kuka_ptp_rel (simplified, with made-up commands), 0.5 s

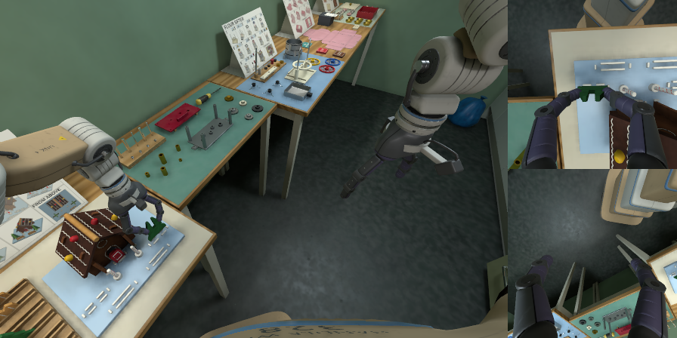R joints 134 53 -120 132 -78 22 68, 295 -331 311, 0 0 -100, -11 99 0, 123, tips 0 -70 146, 0 70 147. L joints 82 4 -125 38 -62 37 85, 452 183 90, -20 -18 -96, -69 72 0, 30, tips 0 23 145, 0 -23 146. Torso joints 658. Base. Camera 92 -22 672, 63 -17 -76, -26 -97 0

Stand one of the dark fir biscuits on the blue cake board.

R: PTP_REL {A1 -0.04, A2 0.04, A3 -0.05, A4 -0.11, A5 -0.01, A6 -0.03, A7 -0.15}
R: GRIP(122.9)
L: PTP_REL {A1 -0.79, A2 -1.00, A3 -1.33, A4 -1.94, A5 0.80, A6 1.25, A7 -0.10}
L: GRIP(14.9)
